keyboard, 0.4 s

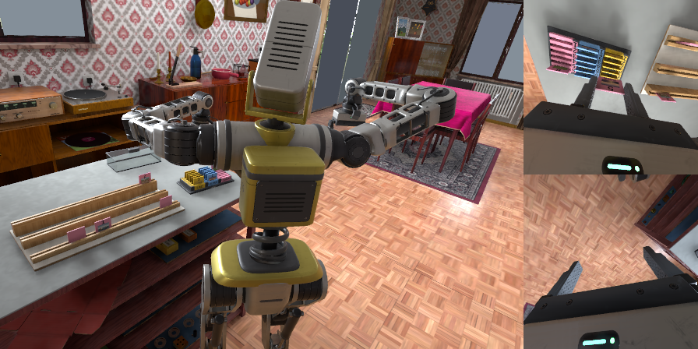R 352 413 1164, 0 100 0, -98 0 -19, 110. L -200 533 1214, -6 100 -6, -71 -8 -69, 47. Base. Camera 684, 5 44 89, 99 -10 0

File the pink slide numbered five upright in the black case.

L> d54 f13 w68 k2 e2 j1 x5
